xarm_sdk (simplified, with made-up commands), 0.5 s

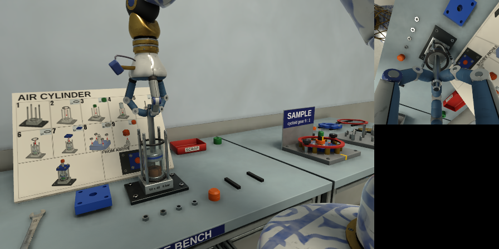R 516 153 1047, 0 0 -100, 100 -9 0, 11, tips 0 -14 132, 12 7 132, -10 6 132. Base. Camera 25 334 1126, 85 -49 -20, -51 -86 -4
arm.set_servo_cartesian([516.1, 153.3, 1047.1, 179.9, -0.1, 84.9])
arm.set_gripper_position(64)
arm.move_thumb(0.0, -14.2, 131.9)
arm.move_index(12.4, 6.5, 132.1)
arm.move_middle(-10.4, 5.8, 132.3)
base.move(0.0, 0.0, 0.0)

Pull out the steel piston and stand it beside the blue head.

arm.set_servo_cartesian([510.3, 165.2, 1117.3, 180.0, -0.1, 84.9])
arm.set_gripper_position(0)
arm.move_thumb(0.0, -6.2, 126.9)
arm.move_index(0.4, 0.5, 123.1)
arm.move_middle(1.6, -1.2, 123.3)
base.move(-0.1, 0.0, 0.0)
